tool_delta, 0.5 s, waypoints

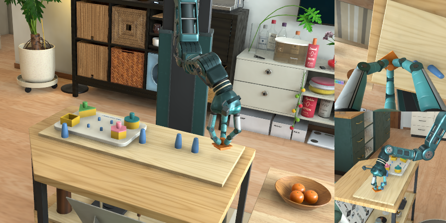R 216 568 1191, 3 99 -10, -78 9 62, 11, tips 0 -13 152, 13 7 152, -12 7 151. Base. Camera 647, 3 38 93, 100 -7 0

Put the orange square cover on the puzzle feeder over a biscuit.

R526559449527522512489t500519489i475486483m524486483 B500500500
